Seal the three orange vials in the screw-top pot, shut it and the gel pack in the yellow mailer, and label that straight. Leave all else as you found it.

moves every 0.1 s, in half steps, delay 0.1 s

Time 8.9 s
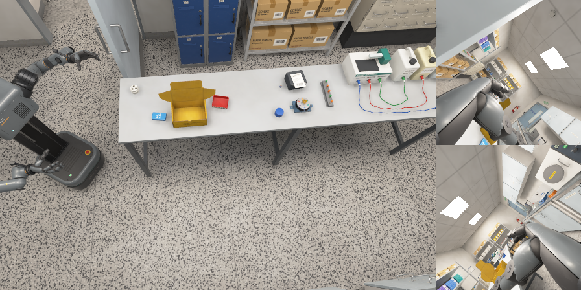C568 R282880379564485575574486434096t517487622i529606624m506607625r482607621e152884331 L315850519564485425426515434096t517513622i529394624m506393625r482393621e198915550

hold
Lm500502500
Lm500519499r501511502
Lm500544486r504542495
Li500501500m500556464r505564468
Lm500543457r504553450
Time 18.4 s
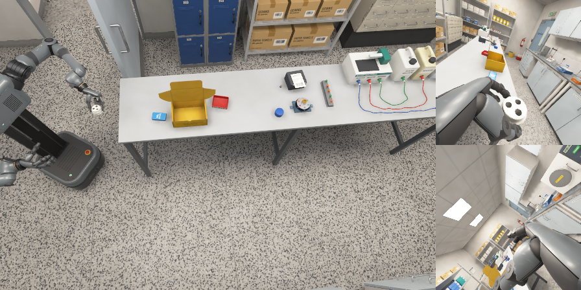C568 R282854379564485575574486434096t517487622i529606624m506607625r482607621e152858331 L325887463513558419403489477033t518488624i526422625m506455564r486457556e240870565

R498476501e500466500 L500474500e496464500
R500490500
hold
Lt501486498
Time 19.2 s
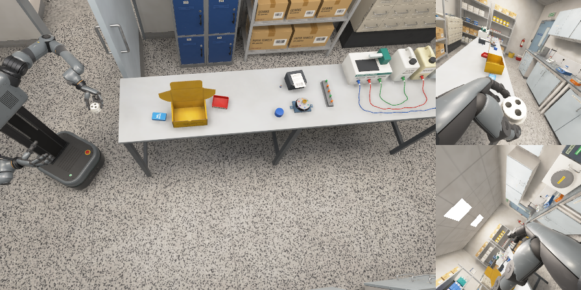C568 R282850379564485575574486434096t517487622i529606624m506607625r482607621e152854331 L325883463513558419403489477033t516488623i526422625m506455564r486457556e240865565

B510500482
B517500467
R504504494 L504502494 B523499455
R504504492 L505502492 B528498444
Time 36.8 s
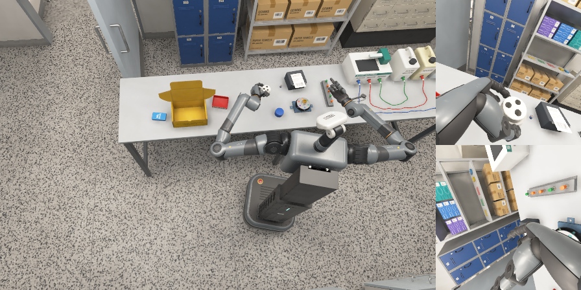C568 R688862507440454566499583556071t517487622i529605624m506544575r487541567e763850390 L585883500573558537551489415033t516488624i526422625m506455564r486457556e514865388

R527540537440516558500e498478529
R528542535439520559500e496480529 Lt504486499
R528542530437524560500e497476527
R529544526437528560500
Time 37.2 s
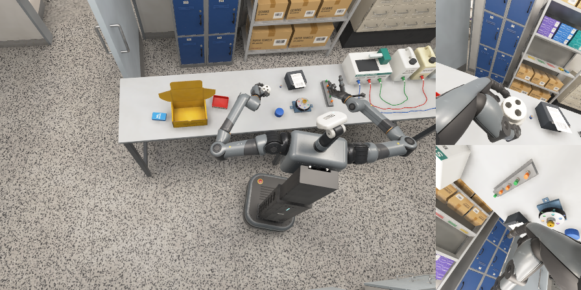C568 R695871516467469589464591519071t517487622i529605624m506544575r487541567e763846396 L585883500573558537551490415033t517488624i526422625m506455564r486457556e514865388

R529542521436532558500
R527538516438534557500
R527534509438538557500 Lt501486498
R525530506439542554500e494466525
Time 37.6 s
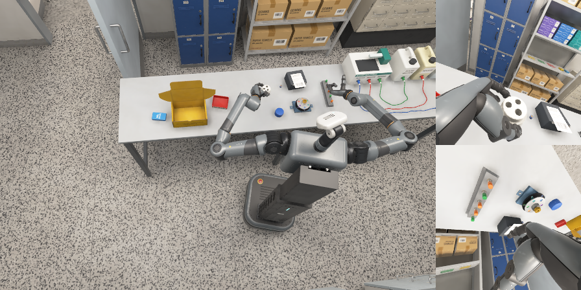C568 R702881520496506600428569493071t517487622i529605624m506544575r487541567e762841402 L585883500573558537551489415033t518488624i526422625m506455564r486457556e514865388

R524522502440544552500e494462524
R523516498444546551500e492466520
R521512494445548548500e491470521
R521506492447550547500e493470515
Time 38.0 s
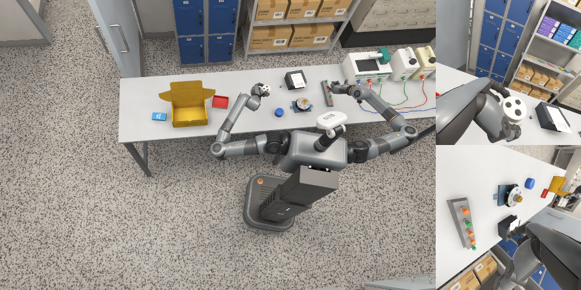C568 R707887520516550585406533499071t517487622i529605624m506544575r487541567e760834406 L585883500573558537551489415033t517488623i526422625m506455564r486457556e514865388

R518498491450550544500e491472516
R518492491453550541500e492474514
R515488490456550537500e492472512
R514484491459550534500e493472509
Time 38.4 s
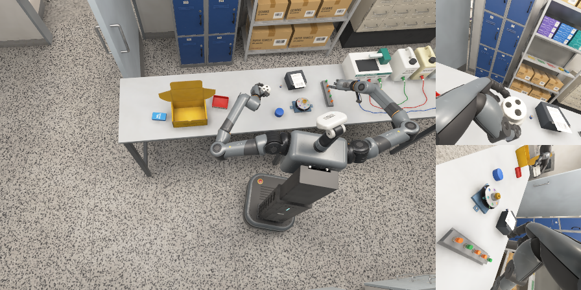C568 R711888518521579558403508524071t517487622i529605624m506544575r487541567e759829409 L585883500573558537551490415033t517488623i526422625m506455564r486457556e514865388

R512480493463548533500e494476507
R511478494466546530500e494478507
R509478495469542526500e493476505
R509476497473538525500e493478505
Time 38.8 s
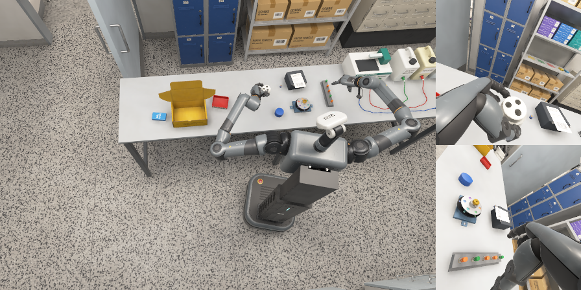C568 R714884515512596523420496559071t517487622i529605624m506544575r487541567e757822411 L585883500573558537551490415033t517488623i526422625m506455564r486457556e514865388

R508476497476536522500e494480502
R508476497479532518500e494480502
R506478498482528515500
R506482500486524514500
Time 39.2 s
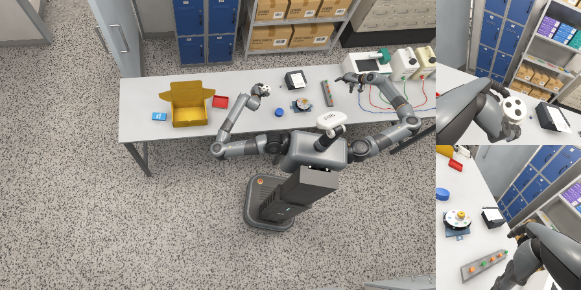C568 R715879513500600504438496578071t517487622i529605624m506544575r487541567e756818411 L585883500573558537551489415033t517488623i526422625m506455564r486457556e514865388

R504486499489518510500
R504488499490514508500
R502492499493510505500
R500496500
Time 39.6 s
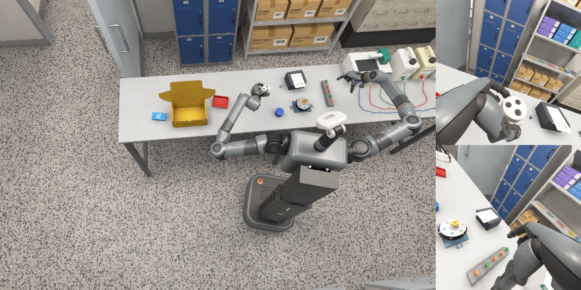C568 R716876513492600496449499586071t517487622i529605624m506544575r487541567e755817411 L585883500573558537551489415033t517488623i526422625m506455564r486457556e514865388

hold
hold
R500500500501500502500t500502500i500496501 L531506497499498503500
Rt500507502i499488502 L562510494496496506500
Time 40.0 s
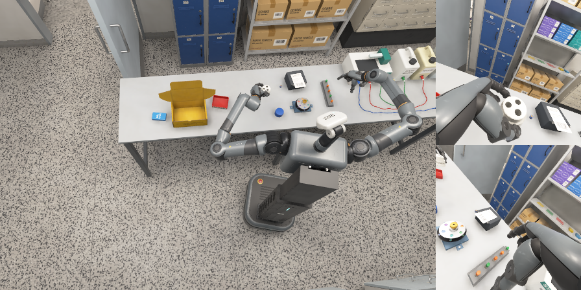C568 R715876513492600496450499586071t517487622i529605624m506544575r487541567e755817411 L586883500573558537551489415033t517488623i526422625m506455564r486457556e514866390

R502500499500500500500t500512502i498484502 L583514493495494508500
Rt500514501i499486500 L593516493493492511500
Ri499490499 L600516493493492511500e537546601
Rt500505499i499490500 L600516493495492510500e555556603
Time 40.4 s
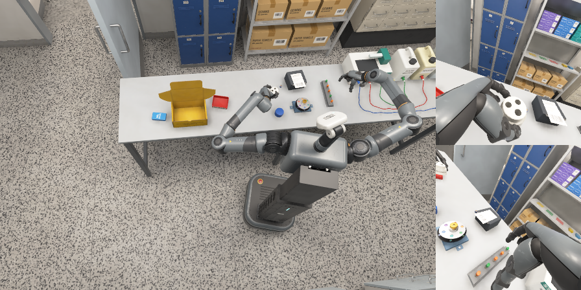C568 R715876513492600496450499586053t517497625i527590625m506544575r487541567e755817411 L602886499568563537555489417033t517488623i526422625m506455564r486457556e517870402

R500500500t500504498i499488500 L600516493495492510500
Rt500509499i499488500 L600514493493492511500
Rt500512500i499488500 L602516492493492509500e582518613
Rt500512500i499488500 L604516492493492509500e582492617
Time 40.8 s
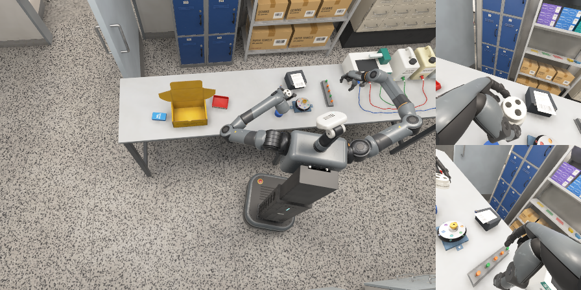C568 R715876513492600496450499586038t517506623i526576625m506544575r487541567e755817411 L624890497561569539561490421033t517488623i526422625m506455564r486457556e531882424

Rt500510500i500495500 L600518493495492508500e585472614
Rt500509500i500495500 L600522493496494508500e588460604
Rt500509500 L597526492496496506500e588458589
Ri500499500 L597528492e591462573
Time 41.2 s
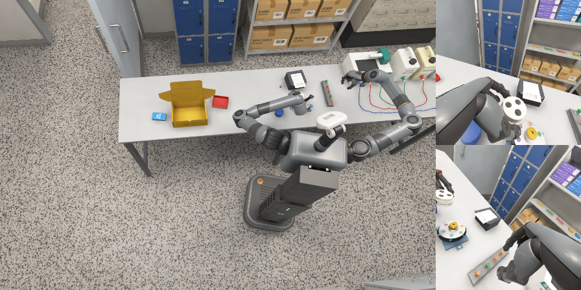C568 R716876513492600496450499586018t517520623i525566625m506544575r487541567e755817411 L649895495554575539566492425033t517488623i526422625m506455564r486457556e554875453

Rt500508499i499489497m500500498r500500499 L595534491e588468555
Rt499500500i500499500m500500499r500499500 L593538491500504500500e585474541
Rt500501500i500499500 L590544490501506497500e581476530
Rt501513497i499491497m500500499r500500499 L588548489502506495500e579476524
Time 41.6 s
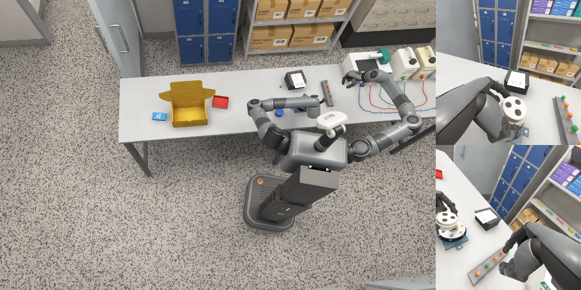C568 R716876513492600496450499586009t517526623i525560624m506544574r487540567e755817411 L669903493553576538565492425033t517488623i526422625m506455564r486457556e573869463

Rt500501500i500503500m500500501r500501500 L586550490504508492500e575476517
Rt500504499i500498499m500499500 L583552488505510490500e573478512
Rt500495502i501508502m500500501r500500501 L577552489505510490500e570480506
L567552490504508492500e566484501
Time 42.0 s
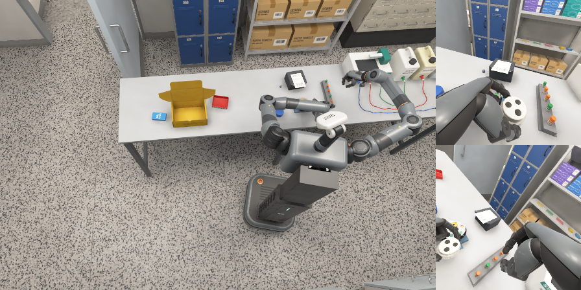C568 R716876513492600496450499586004t517531622i525560624m506544574r487541567e755817411 L688914490559571538561492421033t517488623i526422625m506455564r486457556e590864465

Rt500498501 L549548495502506495500e552488498
L528546496500504496500e537496495
L512546498e521502494
L504544499e517504494
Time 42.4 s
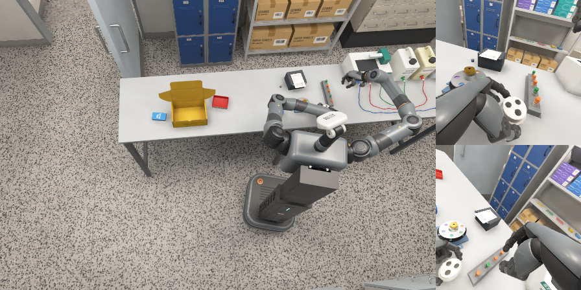C568 R716876513491600496450499586009t517529624i525564625m506544575r487540567e755817411 L698925489563568537558491419033t517488623i526422625m506455564r486457556e599863464

L499532498e511502496
L499520498e506500498
L497510499
L497508499
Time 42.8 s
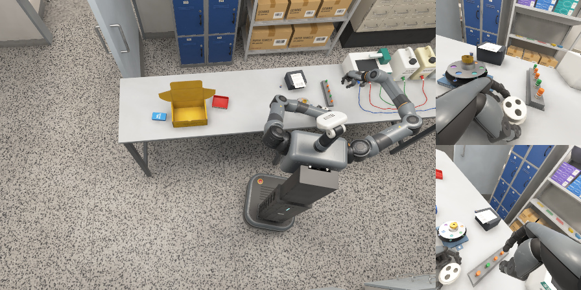C568 R716876513492600496450499586009t517529624i525564625m506544575r487540567e755817411 L698930489564568537557491419033t517488623i526422625m506455564r486457556e601863464

hold
hold
hold
Lt500490500i499510499
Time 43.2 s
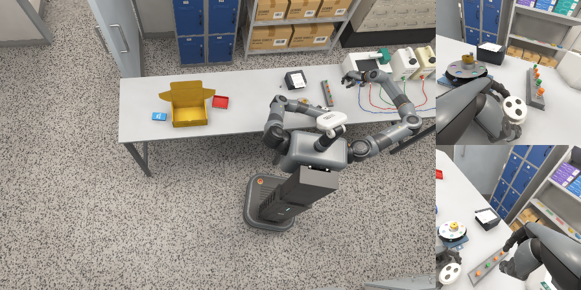C568 R715876513492600496450499586009t517529624i525564625m506544575r487540567e755817411 L698930489564568537557491419034t518489623i526422625m506455564r486457556e601863464

Lt500497500i500503500
Lt500501500i500499500
Lt500501500i500499500
L500504500t500502500i500498500
Lt500502500i500498500
Lt500505500i501493500m500500502r500501502
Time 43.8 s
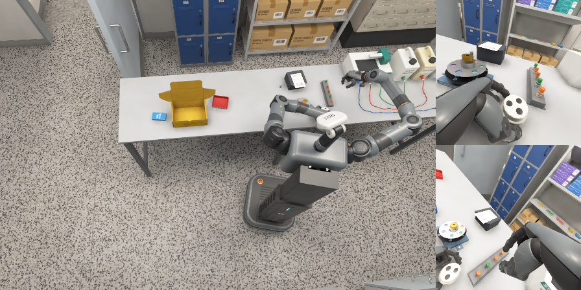C568 R716876513491600496450499586009t517529624i525564625m506544575r487540567e755817411 L698931489563568537557491419037t518491623i527420625m506455564r486457556e601863463

Lt500510500i501489500m500501506
Li501489500m500500506r500502508
Lm500500506
Lt499502500m500500506r500502508
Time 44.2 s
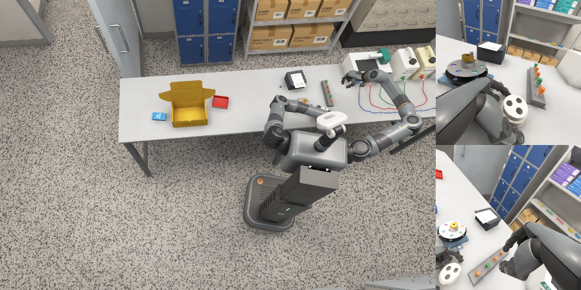C568 R716876513491600496450499586009t517529624i525564625m506544575r487540567e755817411 L698931489563568537557491419052t517501623i528408625m506456570r487460562e601863463

Lr500500509
L498498501r500500508
L496474501498500501500r500498507e502468512
L494446500497500503500m500500501r500499504e508428523
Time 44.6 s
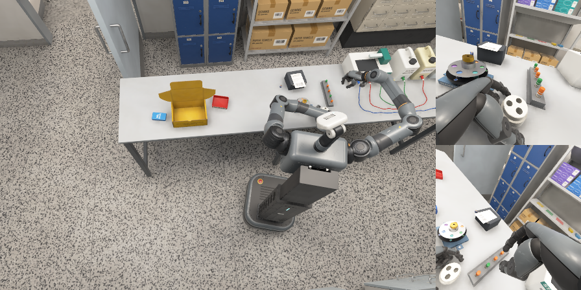C568 R716876513492600496450499586009t517529624i525564625m506544575r487540567e755817411 L698929489563569537558491419053t517501623i528407625m506456574r487460571e602861464

L485420499496500506500r500500498e508396527
R500504500 L471408502496498506500r500500495e487398524
R498524501 L452410514496498508500e456418520
R496552501 L434420524494498507500r500500497e435434515
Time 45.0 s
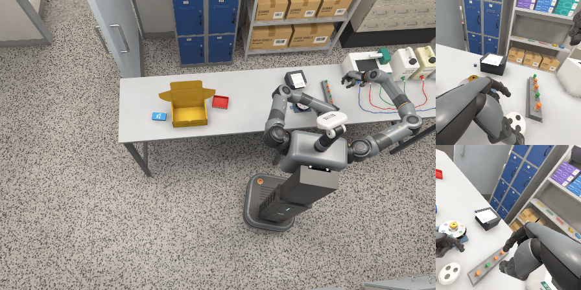C568 R716878513491600496450499586009t517529624i525564625m506544575r487540567e755818412 L691911490559573535559492419053t517501623i528407625m506456575r487459568e598841470

R494578502 L426426531494498507500
R493590505 L424428532496498506500
R495592504 L424432530498498505500
R496590501 L420434525498500505500
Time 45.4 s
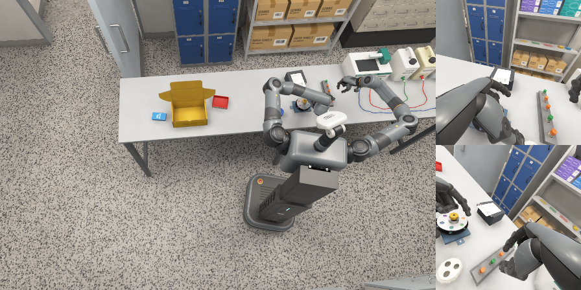C568 R715896514491600496450499586009t517529624i525564625m506544575r487540567e755825415 L675897497555576534560492421053t517501623i528407625m506456575r487460567e581829471

R497576499 L414442521
R497558499 L407452519498498501500
R496532501 L401464515500498500500
R498510501 L395472511501498497500
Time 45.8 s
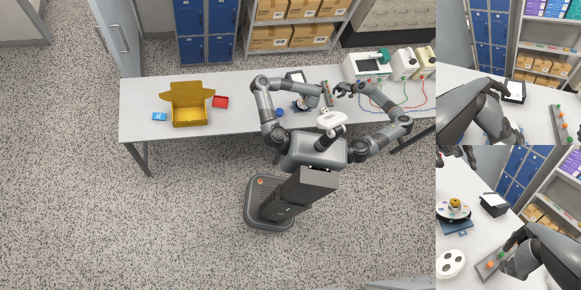C568 R714909514492600496450499586009t517529624i525564625m506544575r487540567e754831418 L655886501554577534561492421053t517501623i528407625m506456575r487460567e560820465

L395482505502498495500
L394492501504498494500e395498434
L392500497506498493500
L392502497506498493500
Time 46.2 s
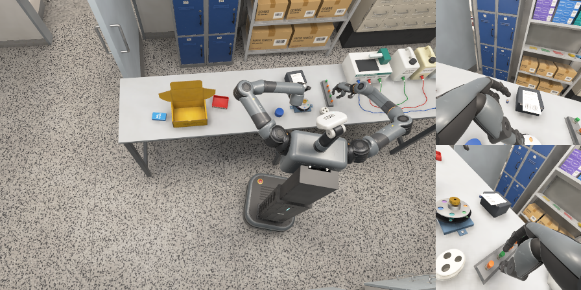C568 R714909514492600496450499586009t517529624i525564625m506544575r487540567e755831417 L632884502557573537561492421053t517501623i528407625m506456575r487460567e537819451

L392502497504498492500
L392502497504498492500
L392504497506498493500
L392504497506500493500
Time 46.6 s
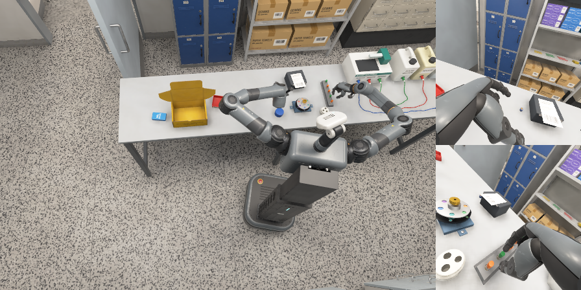C568 R714909514492600496450499586009t517529624i525564625m506544575r487540567e755831417 L612884503560569539561491422053t517501623i528407625m506456575r487460567e524817435

L392502497505500492500
L392502497505498492500
L392504497504498492500
L395502498504498494500
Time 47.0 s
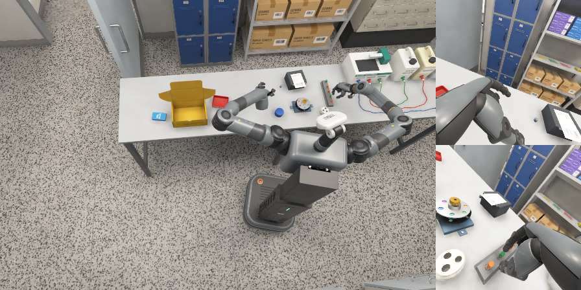C568 R714909514492600496450499586009t517529624i525564625m506544575r487540567e755831417 L586885502565563542561490422053t517501623i528407625m506456575r487460567e515814405

L408502498506498493500e500494430
L427502497504500494500e500498449
L460500500
L485500501
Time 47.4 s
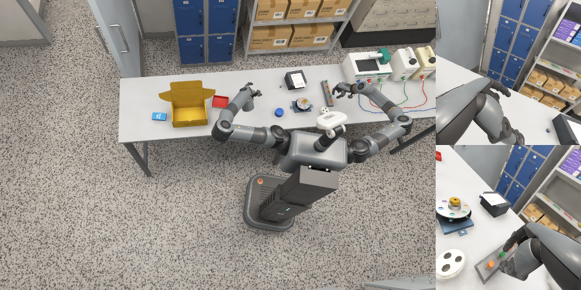C568 R714909514492600496450499586009t517529624i525564625m506544575r487540567e755831417 L571885503567560545561490422053t517501623i528407625m506456575r487460567e515813395

hold
hold
hold
hold
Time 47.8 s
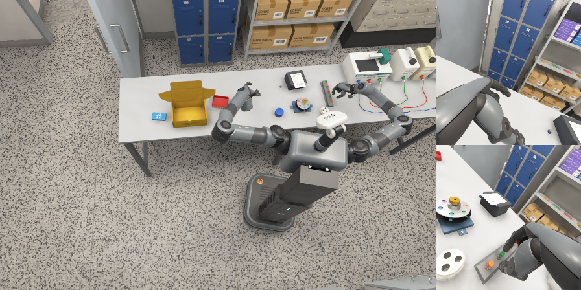C568 R714909514492600496450499586009t517529624i525564625m506544575r487540567e754831418 L571885503567560544561490422053t517501623i528407625m506456575r487460567e515812394

hold
R500498500
hold
hold
hold
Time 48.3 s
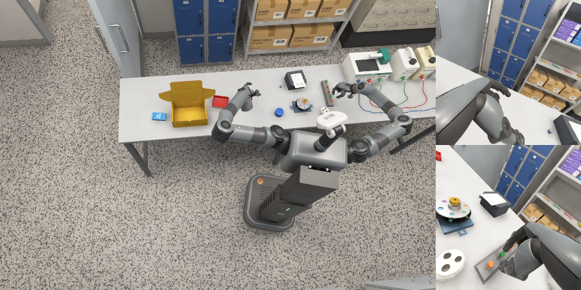C568 R714909514492600496450499586009t517529624i525564625m506544575r487540567e754831417 L571885503567560544561490422053t517501623i528407625m506456575r487460567e515812394

R495520491 L499500498
R492540484
R492546484
R493542488
R495536493
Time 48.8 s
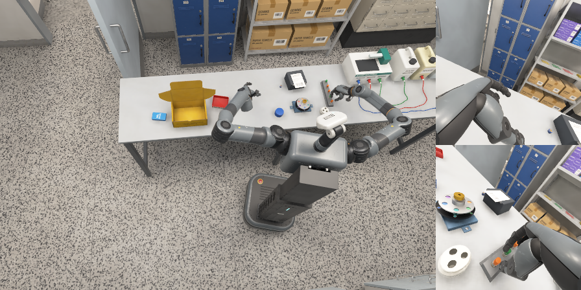C568 R713917511492600496450499586009t517529624i525564625m506544575r487540567e755834417 L571885502567560544561490422053t517501623i528407625m506456575r487460567e515812394

R499530496
hold
R499506498
R500500500
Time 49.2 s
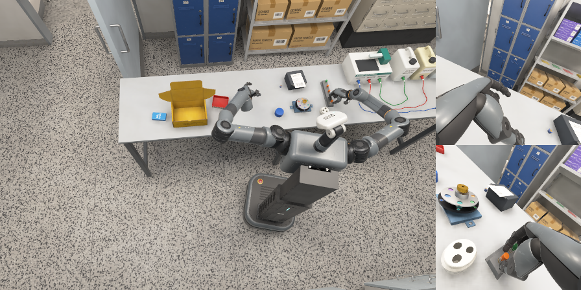C568 R712922511492600496450499586009t517529624i525564625m506544575r487540567e755837418 L571885503567560544561490422053t517501623i528407625m506456575r487460567e515812394

Rt500505500i500496500
hold
Rt500505500i500496500
Rt500504500i500496500
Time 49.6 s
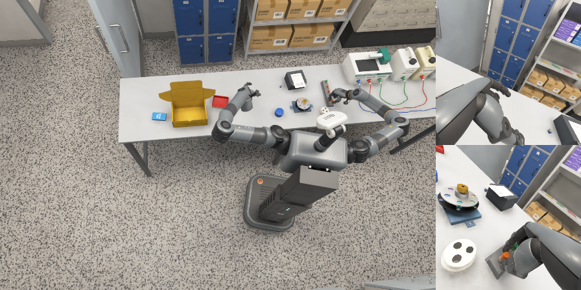C568 R712922511492600496450499587003t517533624i525561625m506544575r487540567e755837418 L571885503567560544561490422053t517501623i528407625m506456575r487460567e515812394

Rt500504500i500496500
Rt500503499i500497499
Rt501510496i499490496m500500498r500500497
Rt502517494i499484493m500500497
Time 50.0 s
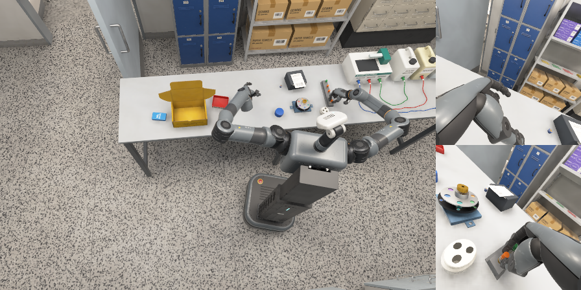C568 R712922511492600496450499586001t517534624i525559625m506544575r487540567e755837418 L571885502567560544561490422053t517501623i528407625m506456575r487460567e515812394

Rt503518493i499483492r500500497
Rt503518494i498483493m500500497r500500497
Rm500500497r500500497
Rt505518494m500500497r500500497
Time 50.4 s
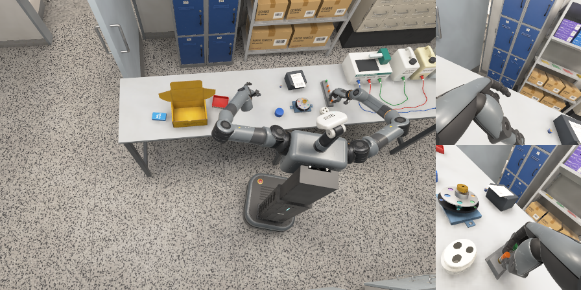C568 R712922511492600496450499587000t515536623i524558624m506544571r487540562e755837418 L571885503567560544561490422053t517501623i528407625m506456575r487460567e515812394

Rm500500497r500500497
R500486500
R500462500m500500497r500501497
R491446488500496500500
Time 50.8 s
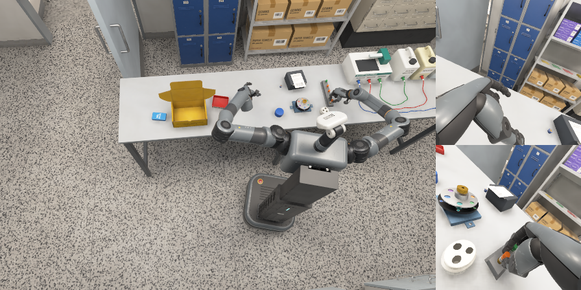C568 R712918511492600496450499587000t515537623i524558624m506544567r487541559e755835417 L571885503567560544561490422053t517501623i528407625m506456575r487460567e515812394

R474446471500492500500t506517494i499482492m500500497r500501498
R457460454500486500500
R447478443499484503500
R453500447499486503500m500501498r500501499
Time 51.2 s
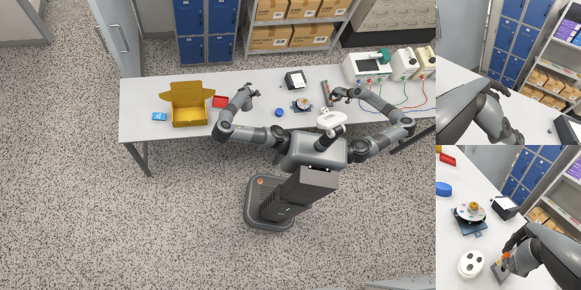C568 R704910502492600496442499582000t515537623i524558624m506544565r487542557e757828412 L570885502567560544561490422053t517501623i528407625m506456575r487460567e515812394

R470518466498490501500
R486520484
R496512495
hold
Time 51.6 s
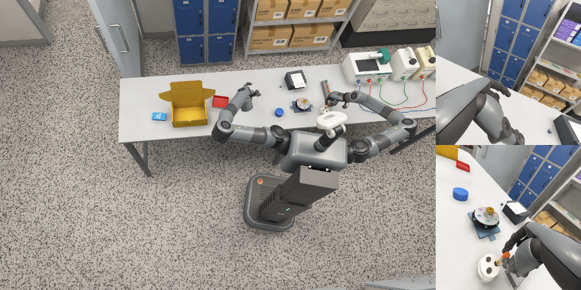C568 R700913497492600495439499579000t515537623i524558624m506545563r486543556e757829412 L571885503567560544561490422053t517501623i528407625m506456575r487460567e515812394

hold
hold
Rt507517494
R499500498
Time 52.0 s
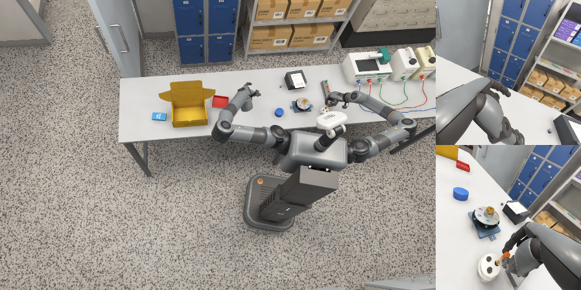C568 R700913497492599495439499579000t515536623i524558624m506545563r486543556e757829412 L571885502567560544561490422053t517501623i528407625m506456575r487460567e515812394

R499502498
R500504500
R500506500
R500508500
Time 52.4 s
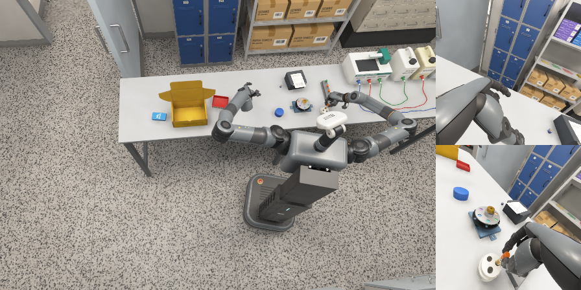C568 R700913497492599495439499579000t516536623i524558624m506545563r486543556e757829412 L571885502567560544561490422053t517501623i528407625m506456575r487460567e515812394

R500510500
R500508500
hold
R500502500
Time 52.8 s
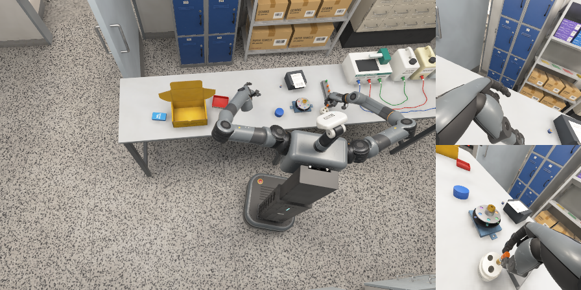C568 R700915497492599494439499579000t516536623i524558624m506545563r486543556e757830412 L571885503567560544561490422053t517501623i528407625m506456575r487460567e515812394

hold
hold
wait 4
Rt507517494
hold
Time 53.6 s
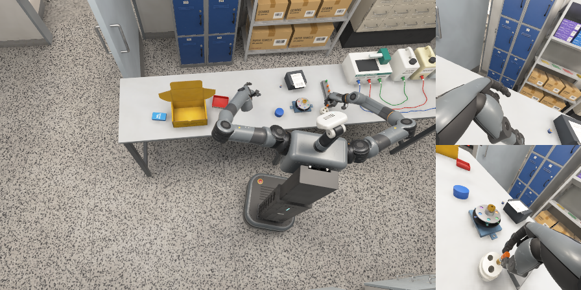C568 R700915497492599495439499579000t516536623i524558624m506545563r486543556e757830412 L571885503567560544561490422053t517501623i528407625m506456575r487460567e515812394

hold
R502510499
R500522500
R500526500
